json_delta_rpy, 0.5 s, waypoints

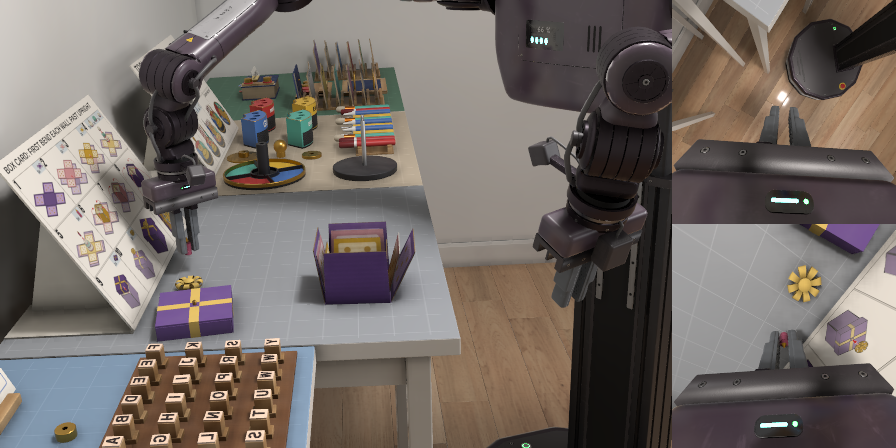R 501 -475 51, 0 -1 -100, 99 -14 0, 11. L 401 177 131, -16 -31 -94, -96 29 7, 12. Base. Camera 1161 620 568, -63 -69 -37, -72 69 -6

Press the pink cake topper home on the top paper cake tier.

{"right": {"position": {"x": -28.3, "y": 57.9, "z": 69.4}, "rotation": {"roll": 0.0, "pitch": 0.2, "yaw": 0.0}, "grip": 0.00}, "left": {"position": {"x": -0.2, "y": 0.1, "z": 0.1}}, "base": {"forward": 0.0, "left": 0.1, "turn_left": 0.0}}
